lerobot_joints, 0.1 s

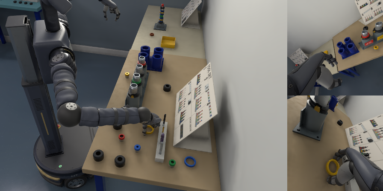R joints 107 93 -122 96 116 -48 -51, 442 -478 15, 0 0 -100, 76 64 0, 63, tips 15 7 125, 24 85 126, 6 86 126, -10 40 66, -22 39 59. L joints -27 103 62 123 101 -79 31, 420 299 303, 0 0 -100, -96 26 0, 46, tips 15 -16 124, 24 -77 125, 6 -78 125, -10 -40 66, -21 -39 59. Torso joints 601. Base. Camera 108 -1230 937, 28 71 -65, 95 -31 6
{"right_j1.pos": 107.3, "right_j2.pos": 93.1, "right_j3.pos": -122.2, "right_j4.pos": 96.2, "right_j5.pos": 116.2, "right_j6.pos": -47.9, "right_j7.pos": -50.7, "right_grip.pos": 66, "right_thumb_x.pos": 15.1, "right_thumb_y.pos": 7.3, "right_thumb_z.pos": 124.6, "right_index_x.pos": 24.3, "right_index_y.pos": 85.2, "right_index_z.pos": 125.5, "right_middle_x.pos": 6.1, "right_middle_y.pos": 85.5, "right_middle_z.pos": 125.7, "right_ring_x.pos": -9.6, "right_ring_y.pos": 40.5, "right_ring_z.pos": 65.6, "right_little_x.pos": -21.7, "right_little_y.pos": 39.2, "right_little_z.pos": 59.1, "left_j1.pos": -27.3, "left_j2.pos": 102.8, "left_j3.pos": 62.5, "left_j4.pos": 123.0, "left_j5.pos": 100.7, "left_j6.pos": -79.5, "left_j7.pos": 31.1, "left_grip.pos": 48, "left_thumb_x.pos": 15.1, "left_thumb_y.pos": -16.3, "left_thumb_z.pos": 123.9, "left_index_x.pos": 24.1, "left_index_y.pos": -77.2, "left_index_z.pos": 125.0, "left_middle_x.pos": 6.0, "left_middle_y.pos": -77.9, "left_middle_z.pos": 125.1, "left_ring_x.pos": -10.1, "left_ring_y.pos": -40.4, "left_ring_z.pos": 66.1, "left_little_x.pos": -21.4, "left_little_y.pos": -38.9, "left_little_z.pos": 59.2, "t1.pos": 601.0, "forward.pos": 0.0, "left.pos": 0.0, "turn_left.pos": 0.0}

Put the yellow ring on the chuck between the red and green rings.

{"right_j1.pos": 107.3, "right_j2.pos": 93.1, "right_j3.pos": -122.2, "right_j4.pos": 96.2, "right_j5.pos": 116.1, "right_j6.pos": -47.9, "right_j7.pos": -50.7, "right_grip.pos": 64, "right_thumb_x.pos": 15.1, "right_thumb_y.pos": 9.4, "right_thumb_z.pos": 124.6, "right_index_x.pos": 23.8, "right_index_y.pos": 82.8, "right_index_z.pos": 125.5, "right_middle_x.pos": 6.0, "right_middle_y.pos": 83.1, "right_middle_z.pos": 125.7, "right_ring_x.pos": -9.6, "right_ring_y.pos": 40.5, "right_ring_z.pos": 65.5, "right_little_x.pos": -21.5, "right_little_y.pos": 39.1, "right_little_z.pos": 59.2, "left_j1.pos": -27.3, "left_j2.pos": 102.8, "left_j3.pos": 62.5, "left_j4.pos": 123.0, "left_j5.pos": 100.7, "left_j6.pos": -79.4, "left_j7.pos": 31.1, "left_grip.pos": 49, "left_thumb_x.pos": 15.0, "left_thumb_y.pos": -16.4, "left_thumb_z.pos": 124.0, "left_index_x.pos": 24.1, "left_index_y.pos": -77.1, "left_index_z.pos": 125.0, "left_middle_x.pos": 6.0, "left_middle_y.pos": -78.3, "left_middle_z.pos": 124.9, "left_ring_x.pos": -10.1, "left_ring_y.pos": -40.4, "left_ring_z.pos": 66.1, "left_little_x.pos": -20.6, "left_little_y.pos": -39.0, "left_little_z.pos": 59.4, "t1.pos": 601.0, "forward.pos": 0.0, "left.pos": 0.0, "turn_left.pos": 0.0}
